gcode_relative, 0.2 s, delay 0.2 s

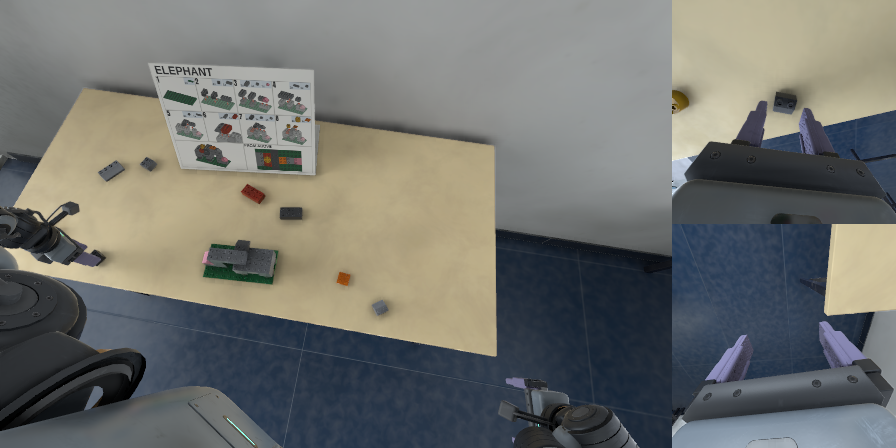R 330 -330 137, 0 0 -100, 84 54 0, 94. L -12 704 45, 0 0 -100, 0 -100 0, 47. Base. Camera 205 34 864, 29 22 -93, 60 -80 0

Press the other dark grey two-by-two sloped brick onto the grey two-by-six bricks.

T2 G91 G1 X-0.1 Y0.1 Z-7.6 A0.0 B0.0 C-0.8 S46.8
